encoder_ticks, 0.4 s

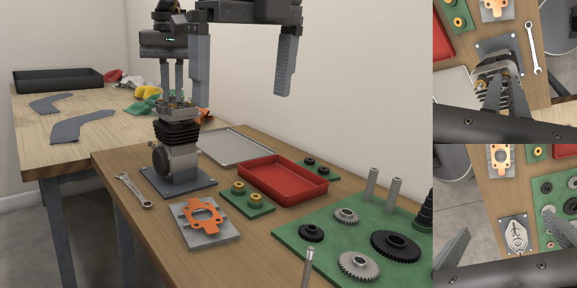R joints 133 41 -128 124 -66 21 -106, 442 -298 266, 0 0 -100, 100 6 0, 110. L joints 119 -9 -119 99 -53 24 -98, 457 -32 203, 0 1 -100, -90 43 0, 12. Torso joints 766. Base. Camera 235 -590 339, 47 80 -37, 87 -49 3
3556,2509,596,3462,1296,2291,846,110,3403,1951,693,3170,1444,2317,930,12,766,0,0,2048

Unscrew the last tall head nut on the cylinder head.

3556,2509,595,3462,1296,2291,846,110,3350,1974,768,3158,1344,2284,1520,0,766,0,0,2048
